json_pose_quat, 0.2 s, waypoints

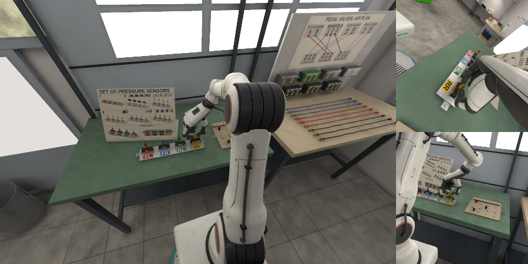R 552 -17 915, 0 0 -100, -8 100 0, 7, tips 24 47 154, 25 87 157, 9 62 105, -14 57 94, -30 56 84. Base. Camera 20 132 1492, 68 -21 -70, -30 -95 0
{"arm": {"position": [0.552, -0.017, 0.915], "rotation": [0.000, 0.039, -0.999, 0.000], "gripper": 0.007, "thumb": [0.024, 0.047, 0.154], "index": [0.025, 0.087, 0.157], "middle": [0.009, 0.062, 0.105], "ring": [-0.014, 0.057, 0.094], "little": [-0.030, 0.056, 0.084]}, "base": [0.000, 0.000, 0.000]}

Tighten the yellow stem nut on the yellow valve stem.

{"arm": {"position": [0.551, -0.018, 0.917], "rotation": [0.001, 0.061, -0.998, 0.000], "gripper": 0.003, "thumb": [0.024, 0.050, 0.155], "index": [0.025, 0.083, 0.157], "middle": [0.009, 0.062, 0.106]}}
